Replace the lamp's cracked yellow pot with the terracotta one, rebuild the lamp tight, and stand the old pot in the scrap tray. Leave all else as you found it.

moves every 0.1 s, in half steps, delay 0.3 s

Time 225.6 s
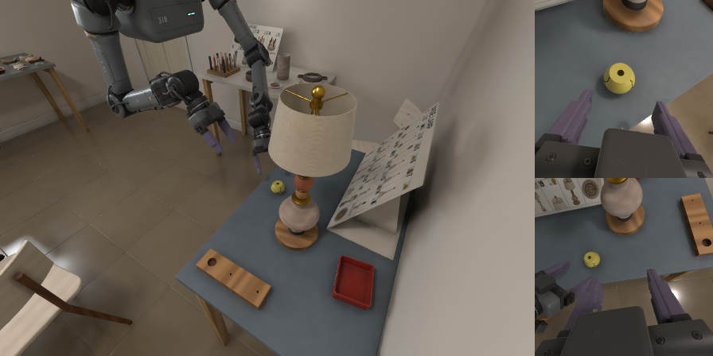C543 R470611405555577467448500415060e366602464 L507659423526570434407501464080e487588542

L512534470
L509520480
hold
L502502501
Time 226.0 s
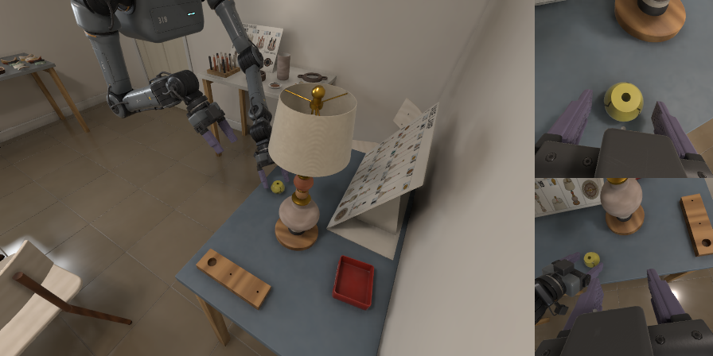C543 R470611405555577467448500415060e366602464 L511667414529571435409500459080e481584526

hold
hold
hold
hold
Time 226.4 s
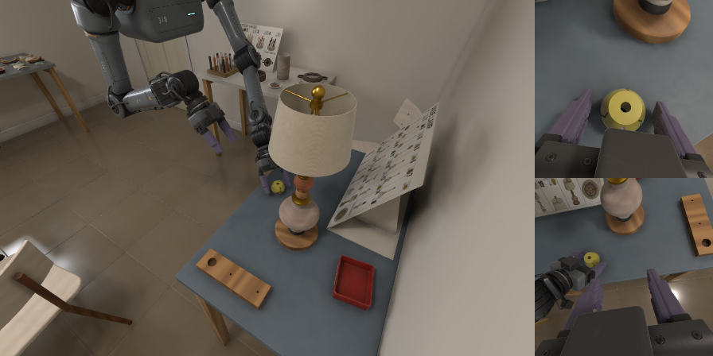C543 R470611405555577467448500415060e366602465 L513669413529571435409500459080e480583524

L499500502500500500467
hold
hold
hold
